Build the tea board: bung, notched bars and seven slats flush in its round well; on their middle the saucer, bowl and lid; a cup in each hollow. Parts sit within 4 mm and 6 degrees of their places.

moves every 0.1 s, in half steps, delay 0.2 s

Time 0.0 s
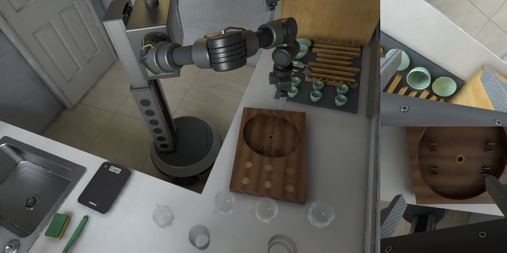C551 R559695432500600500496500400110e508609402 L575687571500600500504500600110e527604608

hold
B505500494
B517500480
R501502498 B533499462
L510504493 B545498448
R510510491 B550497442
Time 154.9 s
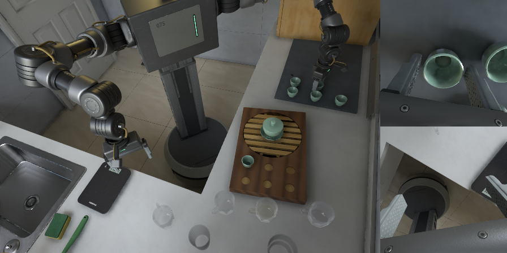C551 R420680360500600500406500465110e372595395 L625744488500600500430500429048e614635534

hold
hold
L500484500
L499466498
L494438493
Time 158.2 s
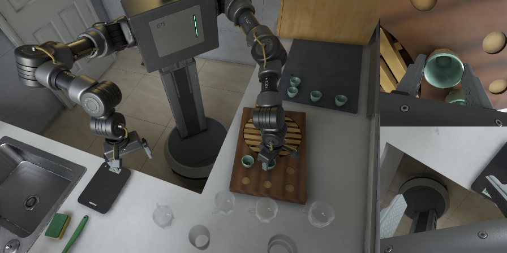C551 R420680360500600500406500465110e372595395 L543736378500600500430500429048e545642435

hold
hold
hold
hold
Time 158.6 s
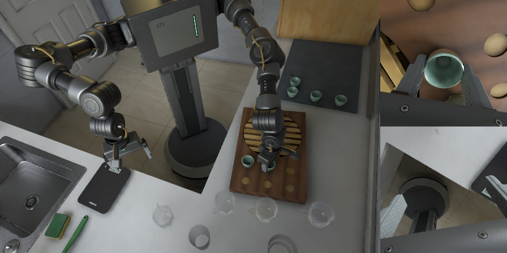C551 R420680360500600500406500465110e372595395 L543737378500600500430500429048e545643435

L501502502500500500511
hold
hold
hold
L500490500
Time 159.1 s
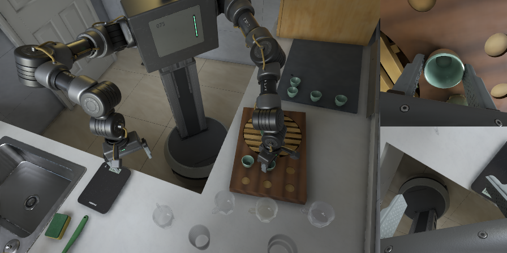C551 R420680360500600500406500465110e372595395 L543738378500600500430500429059e545643435

L500476500
L502458501
L504446505
L519446521
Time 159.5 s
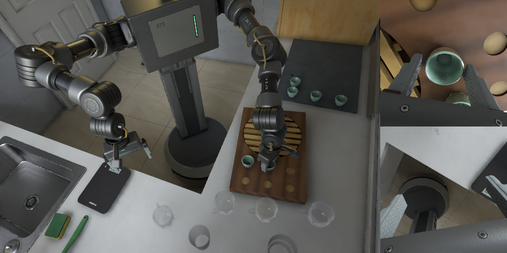C551 R420680360500600500406500465110e372595395 L543734378500600500430500429059e547640435

L542460550
L568476580501500502504
L584490600
L593498608
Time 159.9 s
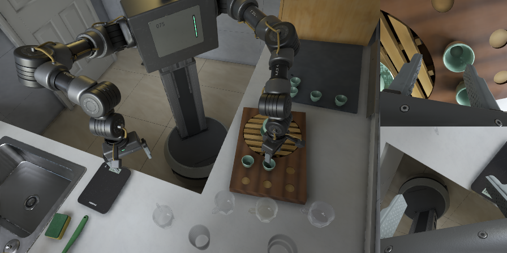C551 R420680360500600500406500465110e372595395 L550725387500600500430500429059e564632442

L592502610
L590504613502500499500
L588506613
L583506615
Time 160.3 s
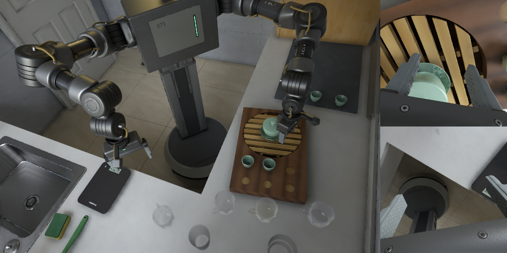C551 R420680360500600500406500465110e372595395 L569725409500600500430500429063e589630460

L579506623
L566504624e568494615
L559504628e559492620
L548504632e550496625
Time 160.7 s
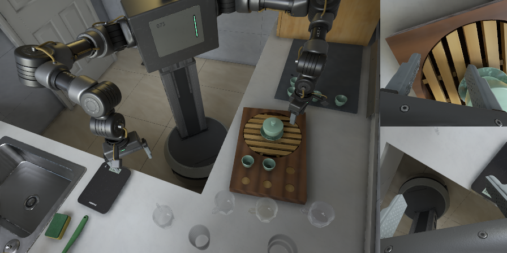C551 R420680360500600500406500465110e372595395 L586726436500600500430500429063e604630483

L540506640e543506635
L533506638e533506636
L531506639e521506640
L528504636
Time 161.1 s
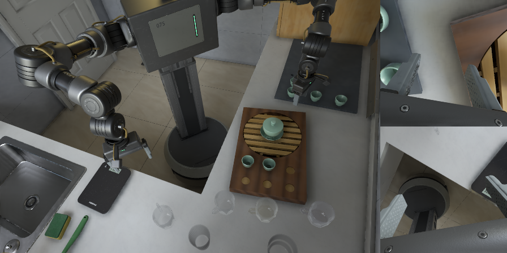C551 R420680360500600500406500465110e372595395 L593727464500600500429500429063e613630511

L526504636
L522504621
L518504603
L514502575
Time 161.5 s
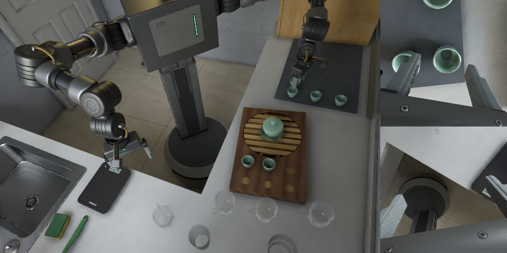C551 R420680360500600500406500465110e372595395 L598728490500600500430500429063e613632539

L511502549
L506502525
L501500510
hold
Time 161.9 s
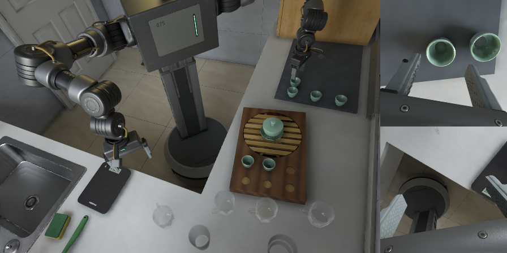C551 R420680360500600500406500465110e372595395 L600729499500600500430500429063e610633552

hold
hold
L500510500
L502522499
L502540499
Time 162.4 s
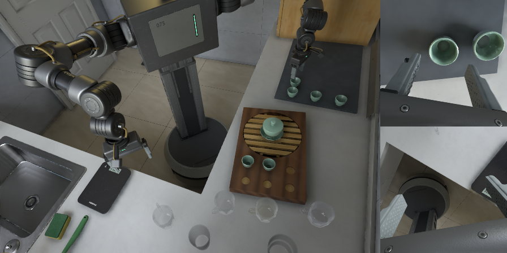C551 R420680360500600500406500465110e372595395 L600729499500600500430500429063e610633553

L502550499
L500552500
L500544500
L500532500
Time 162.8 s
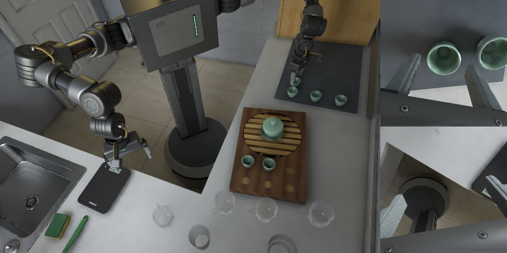C551 R420680360500600500406500465110e372595395 L600738499500600501429500429063e611635548

L500522500
L498512501
hold
hold
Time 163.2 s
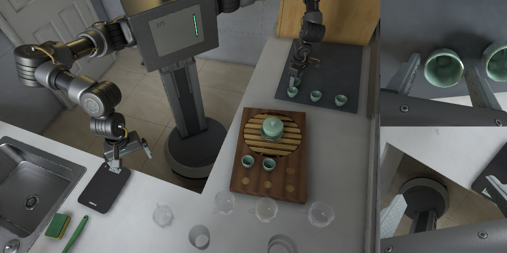C551 R420680360500600500406500465110e372595395 L600744499500600500429500429063e612636545

L500498500500500500483
hold
hold
hold
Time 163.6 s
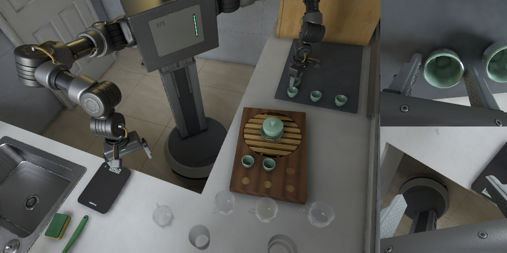C551 R420680360500600500406500465110e372595395 L600744499500600500429500429048e612636545

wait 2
L500488500
L500472500
L500450492
L501438481500498500500
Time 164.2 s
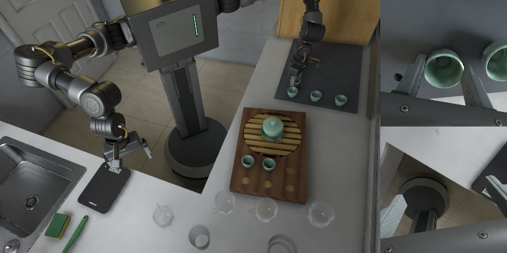C551 R420680360500600500406500465110e372595395 L600740499500600500430500429048e612635547

L505444453500494500500
L506464429500490500500
L506484421500490500500
L505494427500492500500
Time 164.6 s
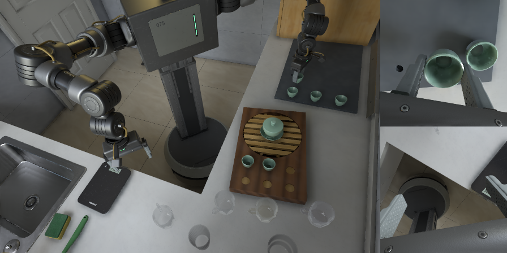C551 R420680360500600500406500465110e372595395 L601730489500600500433500426048e612633543

L503498449500494500500
L502500470
L500500487500498500500
hold
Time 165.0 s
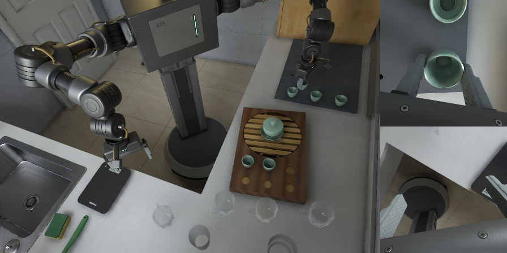C551 R420680360500600500406500465110e372595395 L602730480500600500436500424048e614633532

hold
hold
B500500496
B500500484
B500500466
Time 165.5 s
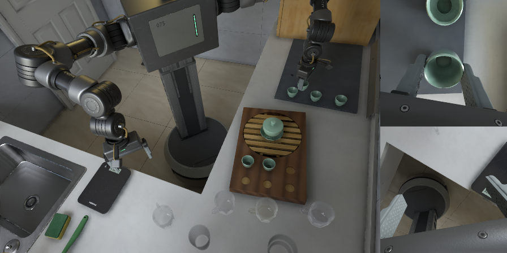C551 R420680360500600500406500465110e372595395 L602730479500600500436500423048e614633531

R496500499 L497498497 B500500449
R491502498 B500500438
B500500432
L498498499 B500500432
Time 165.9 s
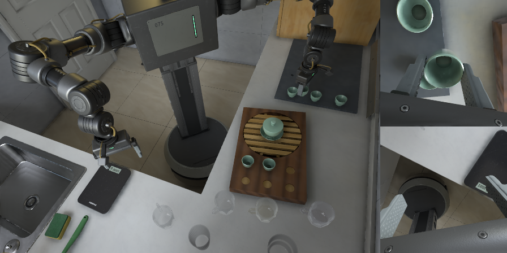C551 R404680364500600500403500475110e357595407 L597730463500600500428500431048e614633510

B500500437
B500500448
B500500463
R504498501 L503502503 B500500479
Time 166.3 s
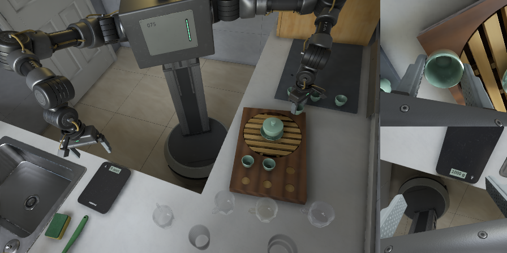C551 R374680377500600500400500494110e338595426 L583730436500600500416500446048e610633480

hold
R506498498 L504500505
L502500501
hold
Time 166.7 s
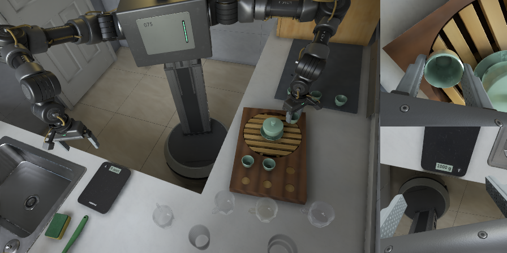C551 R367680381500600500400500499110e335595430 L579730430500600500413500450048e608633475

hold
L498498501
hold
hold
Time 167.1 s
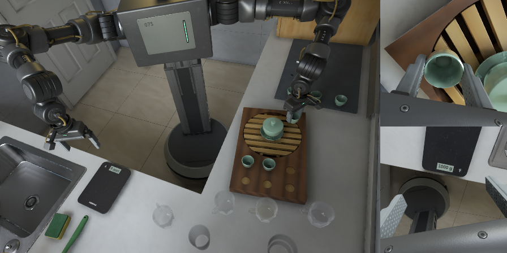C551 R368680380500600500400500499110e335595430 L579730430500600500413500450048e608633475

hold
hold
L496498487500498500500
L491496469500496500500
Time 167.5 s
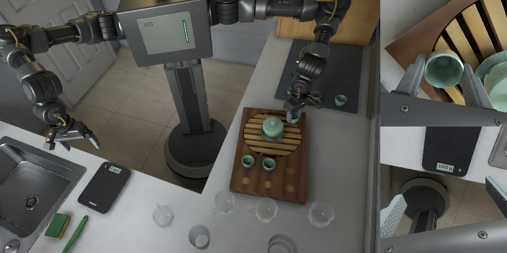C551 R368680381500600500400500499110e335595430 L579730430500600500413500450048e608633475

L482494439500492500500
L475492411500488500500
L469490388500486500500
L465488375500484500500
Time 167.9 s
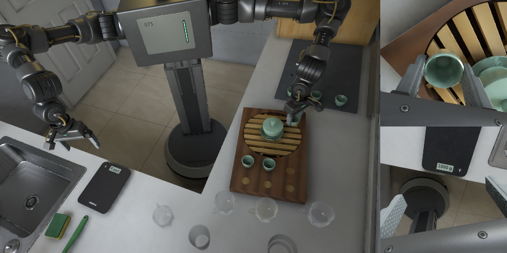C551 R368680381500600500400500499110e335595430 L577729422500600500416500446048e605633465

L463486369499484498500e433492387
L463486369499482498500e423490389
L466490372498484499500
L470498386498484501500
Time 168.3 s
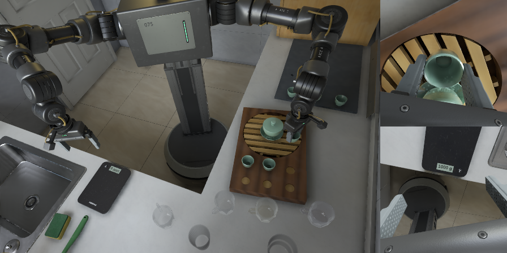C551 R368680381500600500400500499110e335595430 L569727393500600501423500436048e592632443

L475512409500488500500
L482524432500492500500
L492530465499496498500
L498526488
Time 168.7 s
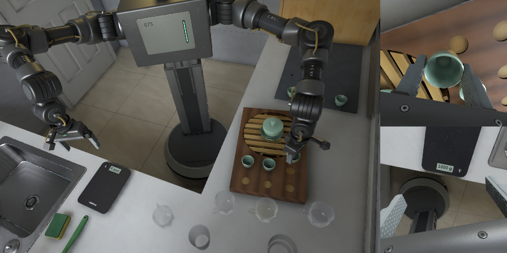C551 R368680380500600500400500499110e335595430 L564729374499600501429500430048e576635428

hold
L502504501
hold
hold
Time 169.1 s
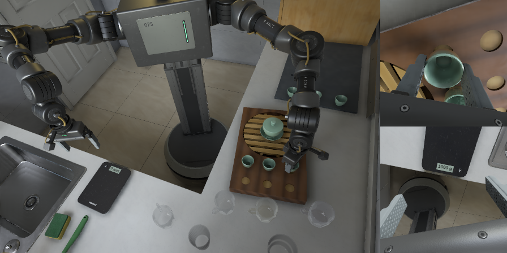C551 R368680381500600500400500499110e335595430 L563732372500600500429500429048e574637426

hold
L500508500
L500516500
L501520502
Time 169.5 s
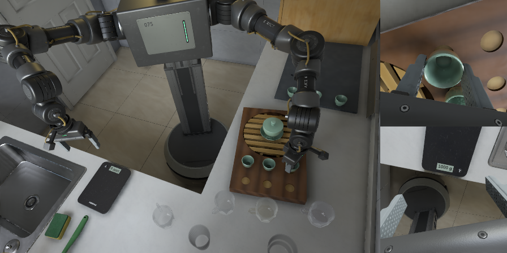C551 R368680380500600500400500499110e335595430 L563733372500600500429500429048e574637426

L500518500
L500516500
L498514501
hold
